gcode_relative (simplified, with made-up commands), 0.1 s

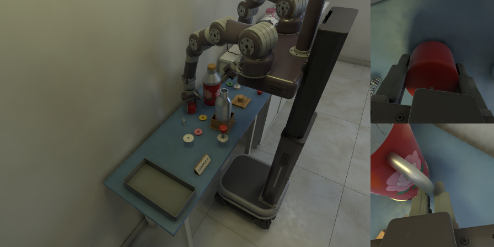R 395 -176 98, 50 49 -71, 70 -71 0, 11. L 457 71 41, -1 0 -100, -45 -89 1, 62. Base. Camera -188 934 982, 45 -55 -71, -82 -57 -8

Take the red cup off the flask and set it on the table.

T1 G91 G1 X0.0 Y0.0 Z0.0 A0.0 B0.0 C0.0 S0.0
T2 G91 G1 X-0.1 Y-0.1 Z-3.9 A0.0 B0.0 C0.0 S59.2
